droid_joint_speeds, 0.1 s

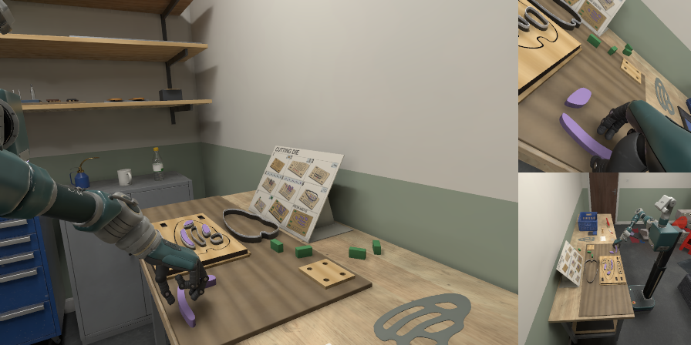R joints 81 88 -122 131 17 -46 81, 377 -298 45, 0 -1 -100, 100 -6 0, 31, tips 15 24 124, 24 70 126, 6 70 126, -10 40 66, -22 39 60. Torso joints 819. Base. Camera 243 -917 416, 46 87 -19, 88 -48 -5

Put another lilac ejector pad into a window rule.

[-0.06, -0.08, -0.03, -0.04, -0.12, 0.00, 0.13, 0.68, 0.000, 0.000, 0.000, 0.000, 0.000, 0.000, 0.000, 0.000, 0.000, 0.000, 0.000, 0.000, 0.000, 0.000, 0.000, 0.000, 0.000, 0.000, 0.00]
